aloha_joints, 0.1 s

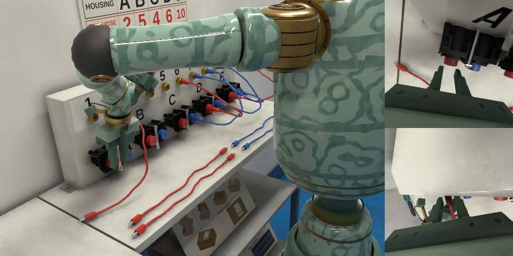R joints 88 -4 -93 57 -97 48 -131, 569 185 209, 21 66 -72, 0 -74 -67, 27. L joints 100 47 -123 98 -119 62 -140, 511 275 86, 19 -1 -98, 0 -100 1, 27. Torso joints 357. Base. Camera -206 843 554, 57 -72 -40, -80 -60 -6
[1.739, 0.813, -2.139, 1.707, -2.074, 1.083, -2.444, 0.25, 1.542, -0.073, -1.625, 1.000, -1.692, 0.832, -2.285, 0.25, 0.357, 0.000, 0.000, 0.000]

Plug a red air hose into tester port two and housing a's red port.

[1.773, 0.834, -2.139, 1.745, -2.083, 1.112, -2.422, 0.25, 1.542, -0.073, -1.625, 1.000, -1.692, 0.832, -2.285, 0.25, 0.357, 0.000, 0.000, 0.000]
